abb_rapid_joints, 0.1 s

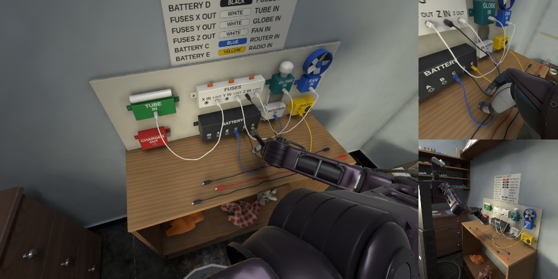R joints -41 58 15 121 12 -65 132, 344 -439 933, 54 15 -83, 6 -99 -14, 12, tips 13 22 105, 13 56 105, 6 36 62, -9 34 55, -18 33 50. Torso joints 782. Base. Head -37 50. Camera 110 -50 1499, 51 -38 -77, -60 -80 0
MoveAbsJ [-41.0,57.8,15.2,121.0,11.8,-64.6,132.2], vmax, fine, tool0;
g_MoveTo 11.6;
Set_thumb [12.7,22.1,104.5];
Set_index [12.5,56.5,105.1];
Set_middle [5.5,36.3,62.0];
Set_ring [-8.6,33.7,55.4];
Set_little [-18.2,32.6,50.1];
Set_torso [782.3];
Set_base [0.0,0.0,0.0];
Set_head [-37.1,50.4];

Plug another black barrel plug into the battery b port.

MoveAbsJ [-40.5,57.8,14.7,121.5,11.4,-65.4,132.4], vmax, fine, tool0;
g_MoveTo 11.5;
Set_thumb [12.8,21.4,104.7];
Set_index [12.4,56.2,105.8];
Set_middle [5.2,36.4,61.8];
Set_ring [-8.6,33.6,55.4];
Set_little [-17.8,32.7,49.6];
Set_base [4.0,9.5,0.0];
